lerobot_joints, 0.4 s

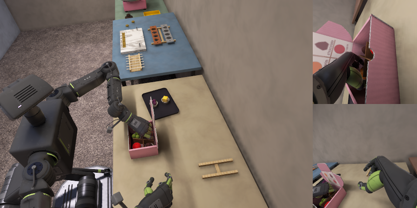R joints 86 84 -68 92 142 -49 9, 493 -343 218, 13 86 -49, 97 0 26, 24, tips 15 20 124, 15 74 125, 6 44 74, -10 40 66, -21 39 59. L joints 98 29 -97 120 46 -66 40, 479 8 21, 43 19 -88, -57 81 -10, 30, tips 14 -16 124, 15 -78 125, 6 -44 67, -10 -42 59, -21 -40 54. Torso joints 221. Base. Camera 481 -704 923, 6 72 -69, 98 -16 -8
{"right_j1.pos": 86.0, "right_j2.pos": 84.4, "right_j3.pos": -67.9, "right_j4.pos": 91.9, "right_j5.pos": 142.2, "right_j6.pos": -48.7, "right_j7.pos": 8.7, "right_grip.pos": 25, "right_thumb_x.pos": 14.9, "right_thumb_y.pos": 19.7, "right_thumb_z.pos": 124.2, "right_index_x.pos": 15.5, "right_index_y.pos": 73.8, "right_index_z.pos": 124.8, "right_middle_x.pos": 6.3, "right_middle_y.pos": 43.5, "right_middle_z.pos": 74.1, "right_ring_x.pos": -10.0, "right_ring_y.pos": 40.4, "right_ring_z.pos": 66.0, "right_little_x.pos": -21.0, "right_little_y.pos": 39.4, "right_little_z.pos": 59.2, "left_j1.pos": 98.3, "left_j2.pos": 29.2, "left_j3.pos": -96.9, "left_j4.pos": 119.8, "left_j5.pos": 45.9, "left_j6.pos": -66.2, "left_j7.pos": 40.4, "left_grip.pos": 31, "left_thumb_x.pos": 14.3, "left_thumb_y.pos": -15.6, "left_thumb_z.pos": 124.2, "left_index_x.pos": 15.4, "left_index_y.pos": -77.6, "left_index_z.pos": 125.2, "left_middle_x.pos": 6.3, "left_middle_y.pos": -43.6, "left_middle_z.pos": 66.8, "left_ring_x.pos": -10.3, "left_ring_y.pos": -41.7, "left_ring_z.pos": 59.4, "left_little_x.pos": -21.4, "left_little_y.pos": -40.4, "left_little_z.pos": 54.0, "t1.pos": 221.5, "forward.pos": 0.0, "left.pos": 0.0, "turn_left.pos": 0.0}

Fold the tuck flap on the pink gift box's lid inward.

{"right_j1.pos": 86.0, "right_j2.pos": 84.4, "right_j3.pos": -67.9, "right_j4.pos": 91.9, "right_j5.pos": 142.2, "right_j6.pos": -48.7, "right_j7.pos": 8.7, "right_grip.pos": 25, "right_thumb_x.pos": 14.3, "right_thumb_y.pos": 19.7, "right_thumb_z.pos": 124.3, "right_index_x.pos": 15.4, "right_index_y.pos": 73.9, "right_index_z.pos": 124.8, "right_middle_x.pos": 6.3, "right_middle_y.pos": 43.5, "right_middle_z.pos": 74.2, "right_ring_x.pos": -10.1, "right_ring_y.pos": 40.6, "right_ring_z.pos": 66.0, "right_little_x.pos": -20.7, "right_little_y.pos": 39.4, "right_little_z.pos": 59.7, "left_j1.pos": 101.1, "left_j2.pos": 29.0, "left_j3.pos": -94.4, "left_j4.pos": 119.0, "left_j5.pos": 51.5, "left_j6.pos": -67.0, "left_j7.pos": 37.9, "left_grip.pos": 32, "left_thumb_x.pos": 14.5, "left_thumb_y.pos": -15.3, "left_thumb_z.pos": 124.3, "left_index_x.pos": 15.5, "left_index_y.pos": -77.5, "left_index_z.pos": 125.2, "left_middle_x.pos": 6.2, "left_middle_y.pos": -43.6, "left_middle_z.pos": 67.2, "left_ring_x.pos": -10.5, "left_ring_y.pos": -42.0, "left_ring_z.pos": 59.2, "left_little_x.pos": -21.0, "left_little_y.pos": -40.4, "left_little_z.pos": 53.9, "t1.pos": 221.5, "forward.pos": 0.0, "left.pos": -0.1, "turn_left.pos": 0.0}
